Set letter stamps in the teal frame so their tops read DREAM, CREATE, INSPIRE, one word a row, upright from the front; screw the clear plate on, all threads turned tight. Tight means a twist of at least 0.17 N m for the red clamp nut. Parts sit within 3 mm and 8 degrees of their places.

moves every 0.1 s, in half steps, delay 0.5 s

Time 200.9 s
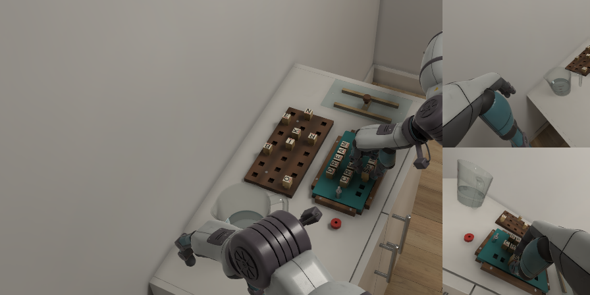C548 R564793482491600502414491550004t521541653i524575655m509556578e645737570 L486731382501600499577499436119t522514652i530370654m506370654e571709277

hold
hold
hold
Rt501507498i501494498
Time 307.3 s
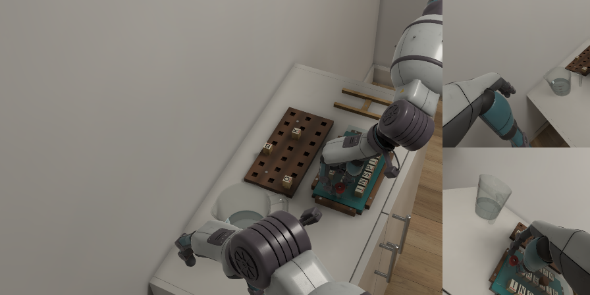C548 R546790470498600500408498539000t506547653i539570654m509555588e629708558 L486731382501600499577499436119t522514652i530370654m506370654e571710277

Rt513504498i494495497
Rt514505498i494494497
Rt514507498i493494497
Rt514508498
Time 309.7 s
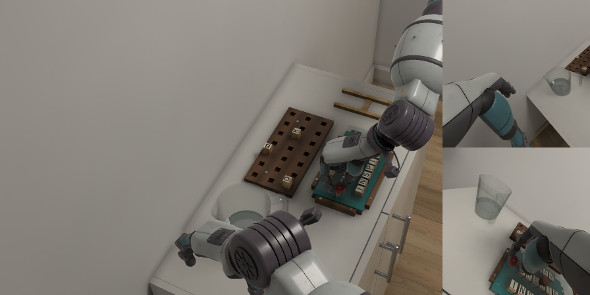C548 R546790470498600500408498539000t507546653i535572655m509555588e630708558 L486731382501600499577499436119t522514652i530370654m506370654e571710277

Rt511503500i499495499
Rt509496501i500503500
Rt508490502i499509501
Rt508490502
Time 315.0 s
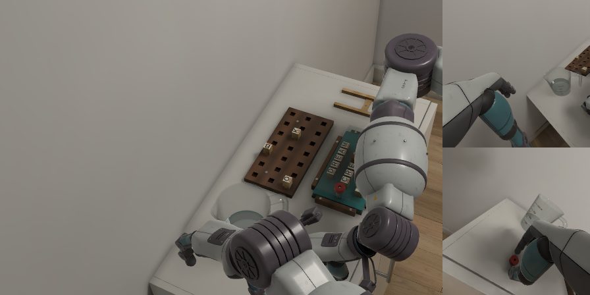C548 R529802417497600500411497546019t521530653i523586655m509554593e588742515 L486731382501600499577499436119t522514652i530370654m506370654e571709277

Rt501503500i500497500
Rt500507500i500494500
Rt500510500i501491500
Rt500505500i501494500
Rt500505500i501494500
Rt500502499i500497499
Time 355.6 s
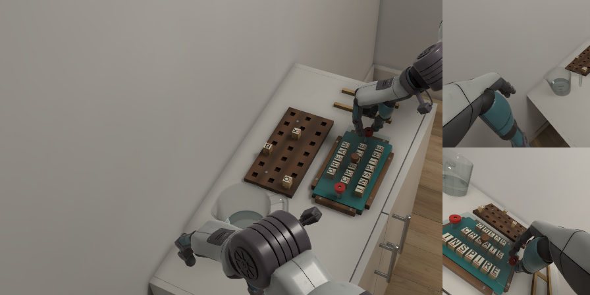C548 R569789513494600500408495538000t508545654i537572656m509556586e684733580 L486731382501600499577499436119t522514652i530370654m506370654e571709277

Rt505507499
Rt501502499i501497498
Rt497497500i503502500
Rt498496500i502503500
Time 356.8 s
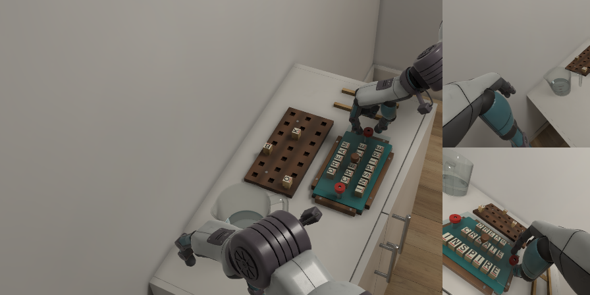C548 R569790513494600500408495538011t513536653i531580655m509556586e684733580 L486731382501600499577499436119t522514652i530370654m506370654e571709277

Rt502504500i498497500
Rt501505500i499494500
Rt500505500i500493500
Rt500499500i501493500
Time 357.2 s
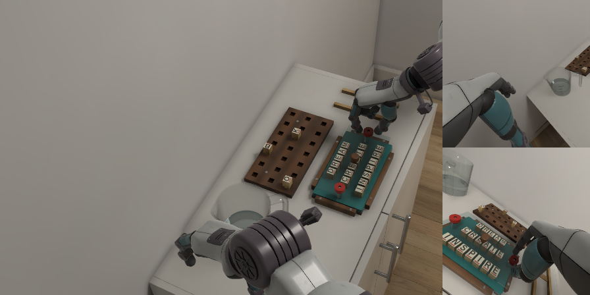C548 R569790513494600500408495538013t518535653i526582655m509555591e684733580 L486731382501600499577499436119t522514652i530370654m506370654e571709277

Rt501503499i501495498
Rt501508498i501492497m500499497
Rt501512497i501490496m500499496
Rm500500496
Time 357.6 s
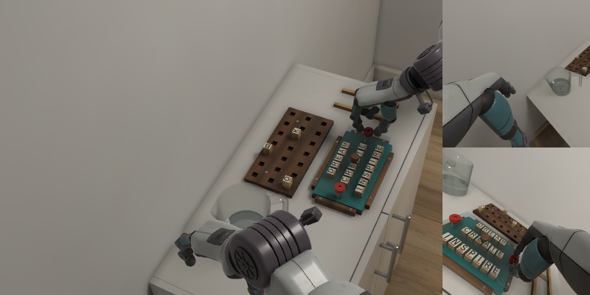C548 R569790513494600500408495538010t521537653i523579656m509555592e684733580 L486731382501600499577499436119t522514652i530370654m506370654e571709277

Rm500500496
Rt501509498m500500496
Rm500500496
hold
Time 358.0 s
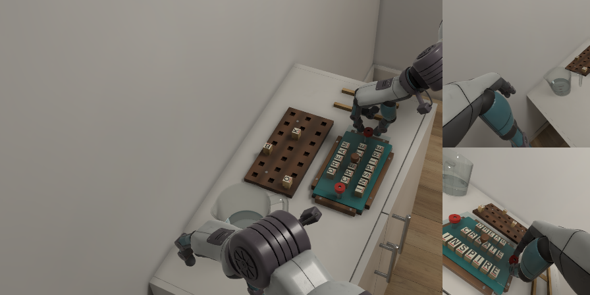C548 R569790513494600500408495538008t521537653i523577655m509554591e684733580 L486731382501600499577499436119t522514652i530370654m506370654e571709277

Rm500500496
hold
Rm500500496
hold
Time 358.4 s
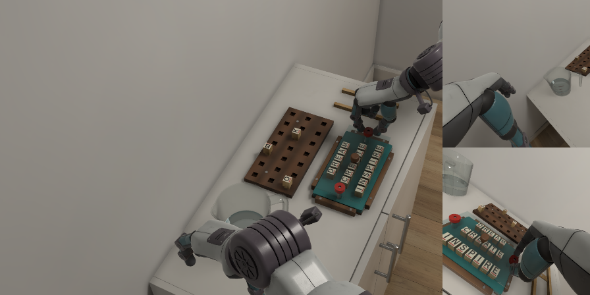C548 R569790513494600500408495538007t521538653i523577655m509554585e684733580 L486731382501600499577499436119t522514652i530370654m506370654e571709277

Rm500501498
hold
hold
hold
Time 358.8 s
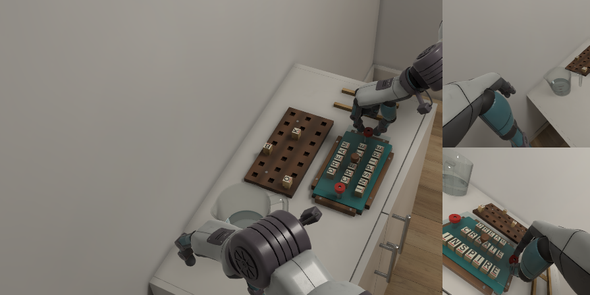C548 R569790513494600500408495538008t521538653i523577655m509554581e684733580 L486731382501600499577499436119t522514652i530370654m506370654e571709277

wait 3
Rt501507498i501493498m500500501
Rt500498500i500502500m500500502
Rt499495500i501505500m500500503
Rt494497500i506503500m500500503
Rt488501500i512498500m500500503
Rt484507500i514493500m500500503
Rt487509500i511492500
Rt496509500i504492499m500500502
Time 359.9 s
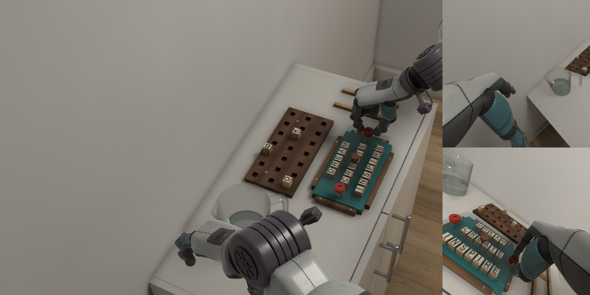C548 R569790513494600500408495538009t521537653i523578655m509555579e684733580 L486731382501600499577499436119t522514652i530370654m506370654e571709277

Rt505510499i497491498
Rt510511499i494489497
Rt509506500i494492498m500500501
Rt508504500
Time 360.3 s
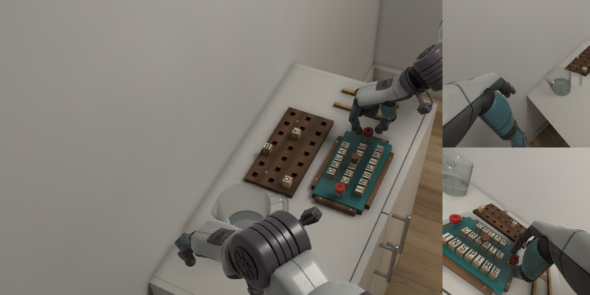C548 R569789513494600500408495538010t509537653i536578655m509555583e684733580 L486731382501600499577499436119t522514652i530370654m506370654e571709277

Rt509504499i495493497
Rt510504499i495493497m500500501
Rt510504498i493493496
Rt511505498i493492497
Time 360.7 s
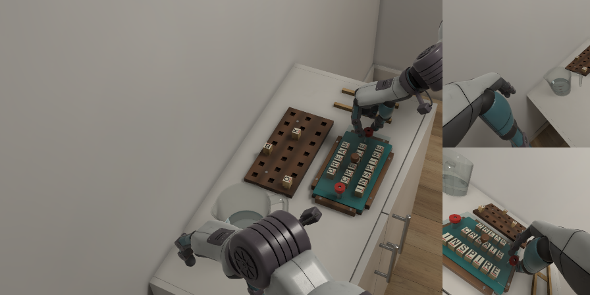C548 R569790513494600500408495538000t507547653i539571655m509555585e684733580 L486731382501600499577499436119t522514652i530370654m506370654e571709277

Rt511506498i494492497
Rt510508498i495491497
Rt509509497
Rt504498500i497501500
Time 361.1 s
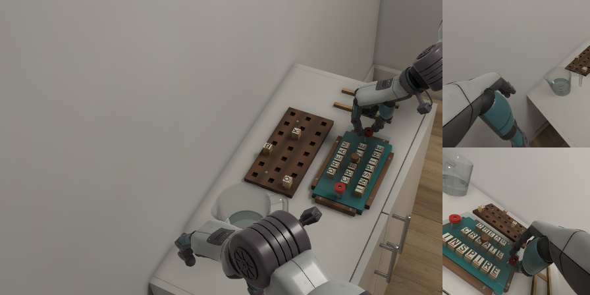C548 R569790513494600500408495538000t510544653i535573655m509555586e684733580 L486731382501600499577499436119t522514652i530370654m506370654e571709277

Rt503496500i499503500
Rt502495500i500505500
Rt498496500i503503500
Rt491500500i509500500
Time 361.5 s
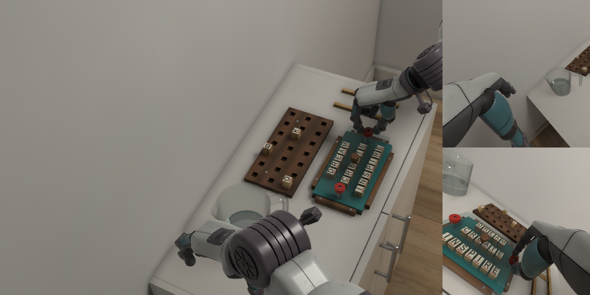C548 R569790513494600500408495538006t517540653i527576655m509555587e684733580 L486731382501600499577499436119t522514652i530370654m506370654e571709277

Rt485505500i513495500
Rt485509500i513492500
Rt492509499i507491499
Rt501510499i500491498
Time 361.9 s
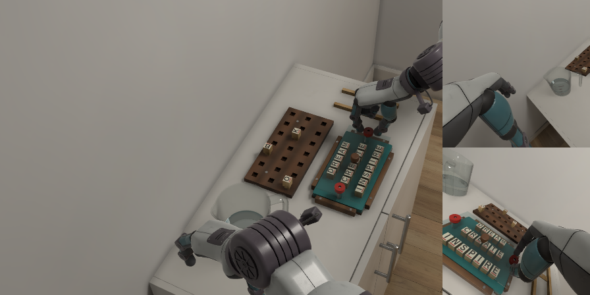C548 R569790513494600500408495538012t520535653i524580655m509555587e684733580 L486731382501600499577499436119t522514652i530370654m506370654e571709277

Rt508510499i495490497
Rt509510499i494490497
Rt508504500i495493498
Rt508503500i495493498
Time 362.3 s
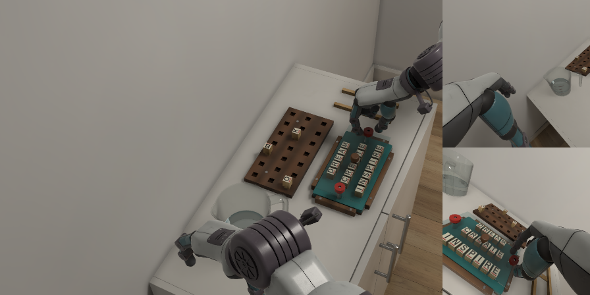C548 R569789513494600500408495538007t506538654i538577655m509555587e684733580 L486731382501600499577499436119t522514652i530370654m506370654e571709277

Rt510503500i495494498
Rt510504499i494494497
Rt511504498i493493497
Rt512506498i493493497
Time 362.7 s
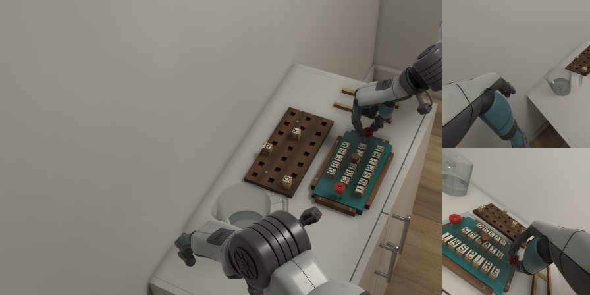C548 R569790513494600500408495538000t507547653i538570654m509555587e684733580 L486731382501600499577499436119t522514652i530370654m506370654e571709277

Rt512507498i494492497
Rt511509498i496491497
Rt509510497
Rt503497500i498502500
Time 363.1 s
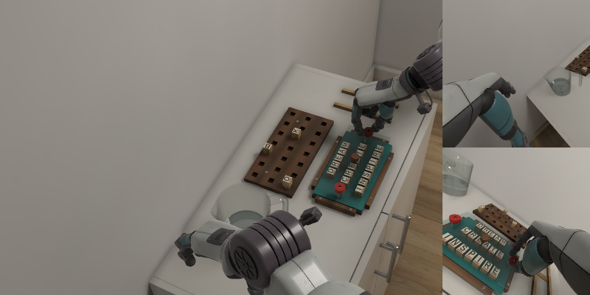C548 R569789513494600500408495538000t510544653i534573655m509555587e684733580 L486731382501600499577499436119t522514652i530370654m506370654e571709277

Rt502494500i500505500
Rt500495500i501505500
Rt495498500i507502500
Rt487503500i512497500
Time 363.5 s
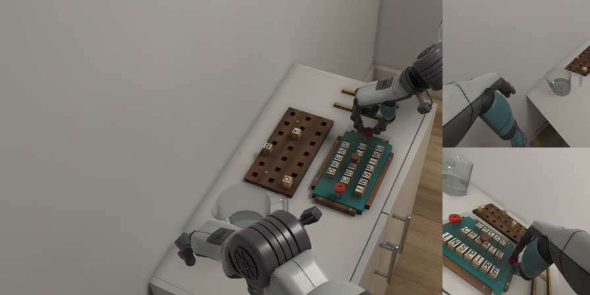C548 R569790513494600500408495538006t517539654i525576655m509555587e684733580 L486731382501600499577499436119t522514652i530370654m506370654e571709277

Rt485508500i514492500
Rt489509499i510491499
Rt498509500i503491499
Rt505510499i496491498
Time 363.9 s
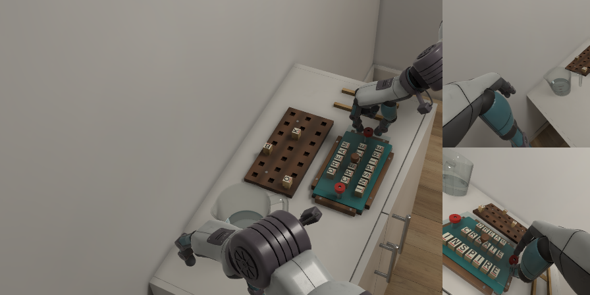C548 R569790513494600500408495538013t520534653i524581655m509555587e684733580 L486731382501600499577499436119t522514652i530370654m506370654e571709277

Rt509510499i494489497
Rt509505500i494492498
hold
Rt509504499i494493497
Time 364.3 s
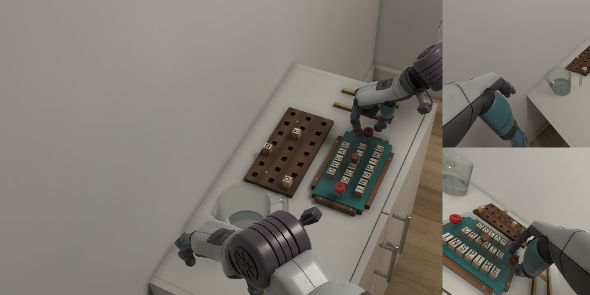C548 R569790513494600500408495538004t504541653i540574655m509555587e684733580 L486731382501600499577499436119t522514652i530370654m506370654e571709277

Rt510504499i494493497
Rt511504498i493493496
Rt512505498i494492496
Rt512507498i494492497
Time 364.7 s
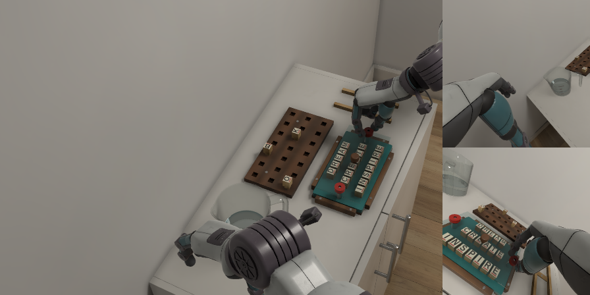C548 R569790513494600500408495538000t507546653i538571655m509555587e684733580 L486731382501600499577499436119t522514652i530370654m506370654e571709277

Rt511508498i495491497
Rt510509497
Rt504498500i498501500
Rt502495500i500504500
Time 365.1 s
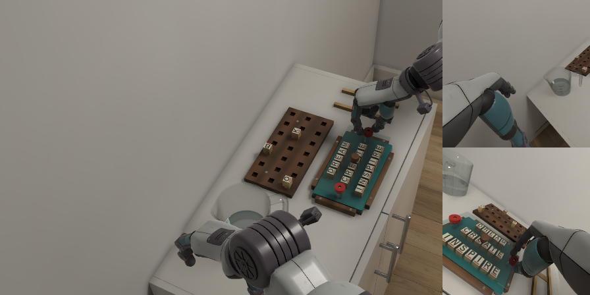C548 R569790513494600500408494538002t511542653i532575656m509555587e684733580 L486731382501600499577499436119t522514652i530370654m506370654e571709277

Rt501495500i500504500
Rt496497500i504502500
Rt489501500i510499500
Rt485506500i514494500
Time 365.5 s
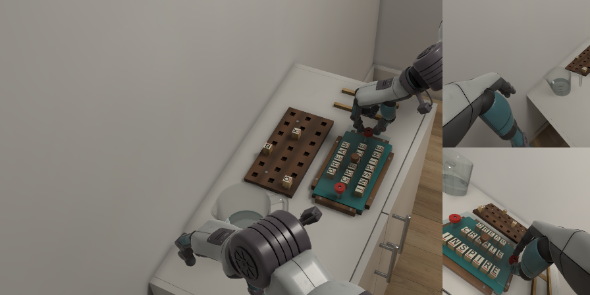C548 R569790513494600500408495538007t519539653i524577655m509555587e684733580 L486731382501600499577499436119t522514652i530370654m506370654e571709277

Rt486509500i512492500
Rt494509499i506492499
Rt503510499i499491498
Rt508510499i494489497
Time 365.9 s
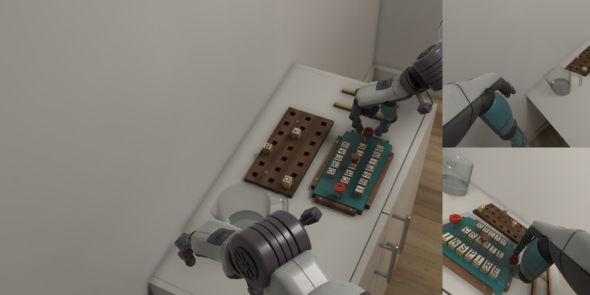C548 R569790513494600500408495538013t520534653i525581655m509555587e684733580 L486731382501600499577499436119t522514652i530370654m506370654e571709277

Rt510506500i494492498
Rt508504500
Rt509503500i496493498
Rt509504499i495493497
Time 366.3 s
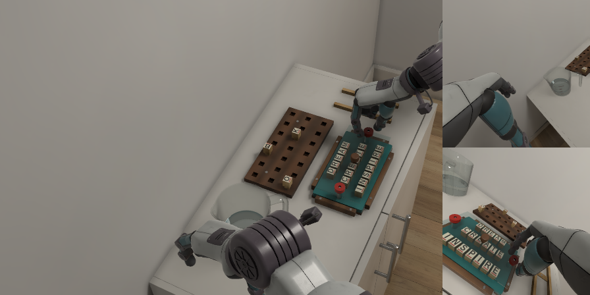C548 R569790513494600500408495538001t503542653i540573655m509555587e684733580 L486731382501600499577499436119t522514652i530370654m506370654e571709277

Rt510504499i493494497
Rt511505498i493493496
Rt512506498i494493497
Rt512507498i495492497
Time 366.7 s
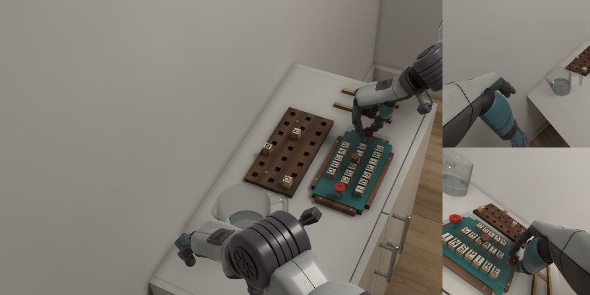C548 R569790513494600500408495538000t508546653i537571655m509555587e684733580 L486731382501600499577499436119t522514652i530370654m506370654e571709277

Rt511508497i495491497
Rt506498500i496501500
Rt503497500i498503500
Rt502495500i500505500
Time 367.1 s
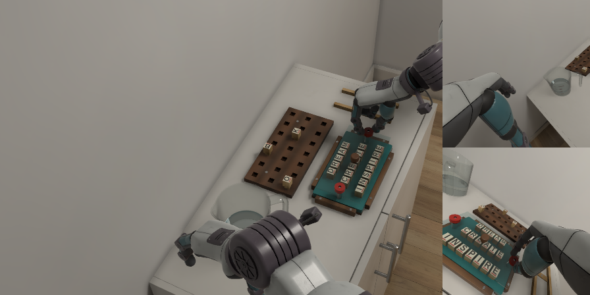C548 R569790513494600500408495538003t512542653i531575655m509555587e684733580 L486731382501600499577499436119t522514652i530370654m506370654e571709277

Rt499496500i502503500
Rt493499500i508500500
Rt486505500i513496500
Rt485509500i514492500
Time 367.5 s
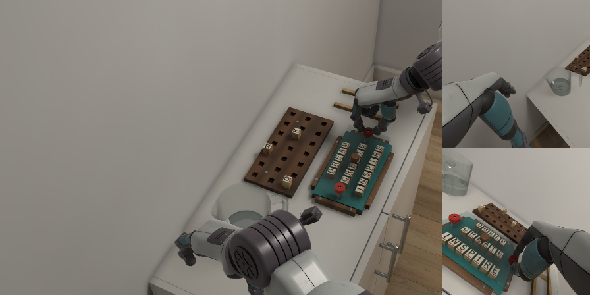C548 R569790513494600500408495538008t519538653i524577655m509555587e684733580 L486731382501600499577499436119t522514652i530370654m506370654e571709277

Rt490509499i508492499
Rt499509499i501491498
Rt507510500i496490498
Rt509510499i494489497
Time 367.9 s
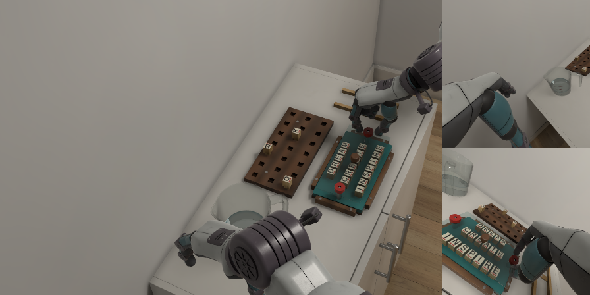C548 R569790513494600500408495538014t518534653i527581655m509555587e684733580 L486731382501600499577499436119t522514652i530370654m506370654e571709277

Rt509505500i495492498
Rt509504500i495493498
Rt510503499i495493497
Rt511504499i494493497
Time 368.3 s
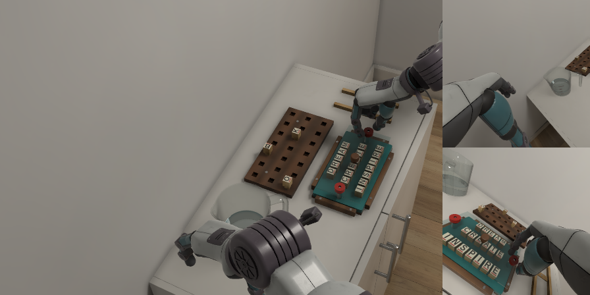C548 R569790513494600500408495538000t504544653i540572655m509555587e684733580 L486731382501600499577499436119t522514652i530370654m506370654e571709277

Rt511504498i493493496
Rt512505498i493493496
Rt512506498i494492497
Rt511508498i495491497
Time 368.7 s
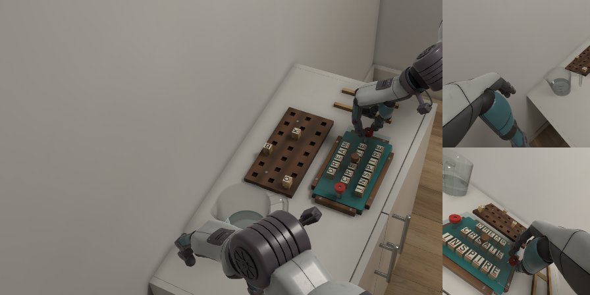C548 R569790513494600500408495538000t507546653i537571655m509555587e684733580 L486731382501600499577499436119t522514652i530370654m506370654e571709277

Rt510508497
Rt505497500i498502500
Rt504494500i500505500
Rt502494501i501505500
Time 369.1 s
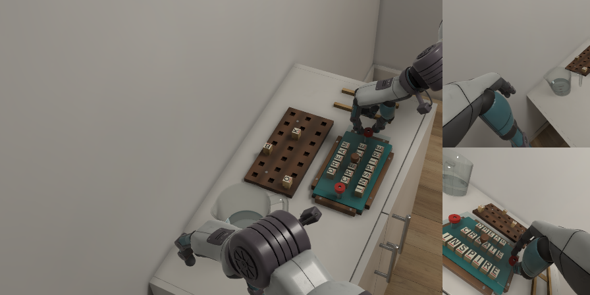C548 R569790513494600500408495538004t513541653i530576655m509555587e684733580 L486731382501600499577499436119t522514652i530370654m506370654e571709277

Rt496497500i506502500
Rt488502500i511498500
Rt485507500i514493500
Rt487509500i511492500
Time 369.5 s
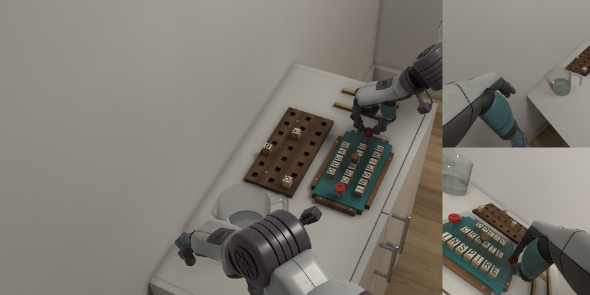C548 R569790513494600500408495538007t518539653i524577655m509555587e684733580 L486731382501600499577499436119t522514652i530370654m506370654e571709277

Rt496509500i504491499
Rt504510499i497490498
Rt509511499i494489497
Rt509506500i494492498
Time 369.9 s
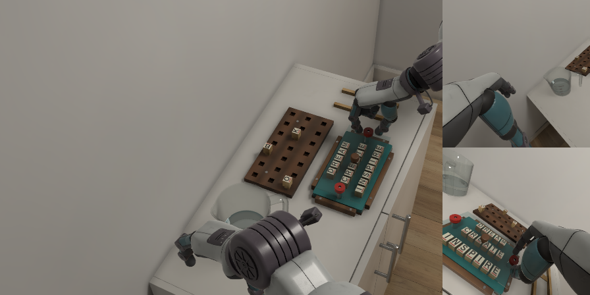C548 R569790513494600500408495538013t515534653i530581655m509555587e684733580 L486731382501600499577499436119t522514652i530370654m506370654e571709277

Rt509504500
Ri495493497
Rt510504499i494493497
Rt511504499i493493497
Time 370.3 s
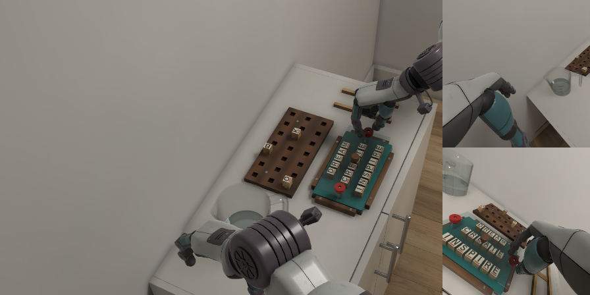C548 R569790513494600500408495538000t505545653i540571655m509555587e684733580 L486731382501600499577499436119t522514652i530370654m506370654e571709277

Rt512504498i493493497
Rt513505498i494492497
Rt513506498i495491497
Rt512507498
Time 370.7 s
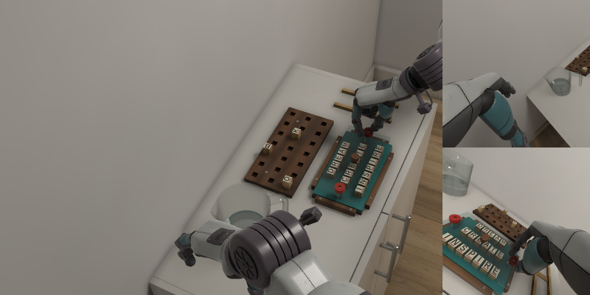C548 R569789513494600500408494538000t508546653i537572655m509555587e684733580 L486731382501600499577499436119t522514652i530370654m506370654e571709277

Rt508496501i497502500
Rt507493501i499505500
Rt506492501i499506500
Rt500496500i503503499
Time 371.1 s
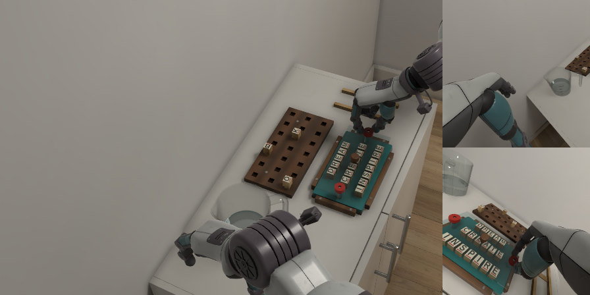C548 R569790513494600500408495538002t512542652i528575655m509555587e684733580 L486731382501600499577499436119t522514652i530370654m506370654e571709277

Rt491500500i509500500
Rt486506500i514495500
Rt486509500i513492500
Rt492509500i507492500
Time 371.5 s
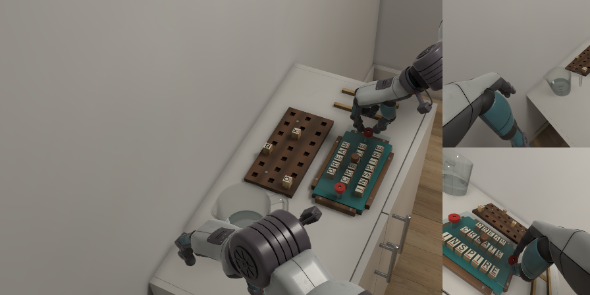C548 R569790513494600500408495538008t517538653i524578655m509555587e684733580 L486731382501600499577499436119t522514652i530370654m506370654e571709277

Rt501509500i500491499
Rt508510499i495490498
Rt509510499i494489497
Rt508504500i495493498
